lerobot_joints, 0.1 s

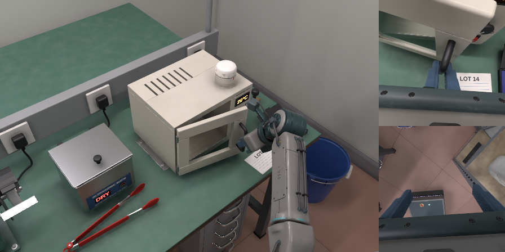R joints 48 0 68 0 -116 0, 726 -239 978, 0 0 -100, 0 -100 0, 110. L joints 13 23 93 -2 -79 45, 616 491 854, 42 42 -81, 71 -71 0, 10. Torso joints 811. Camera -107 588 1652, 69 6 -72, 10 -100 1
{"right_j1.pos": 48.0, "right_j2.pos": 0.0, "right_j3.pos": 67.8, "right_j4.pos": -0.1, "right_j5.pos": -115.7, "right_j6.pos": 0.0, "right_grip.pos": 100, "left_j1.pos": 12.8, "left_j2.pos": 23.3, "left_j3.pos": 92.8, "left_j4.pos": -2.4, "left_j5.pos": -79.4, "left_j6.pos": 45.0, "left_grip.pos": 9, "t1.pos": 810.6}

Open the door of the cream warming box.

{"right_j1.pos": 48.0, "right_j2.pos": -0.1, "right_j3.pos": 68.0, "right_j4.pos": -0.1, "right_j5.pos": -115.8, "right_j6.pos": 0.0, "right_grip.pos": 100, "left_j1.pos": 2.5, "left_j2.pos": 27.8, "left_j3.pos": 104.1, "left_j4.pos": 2.3, "left_j5.pos": -79.7, "left_j6.pos": 47.3, "left_grip.pos": 0, "t1.pos": 810.8}
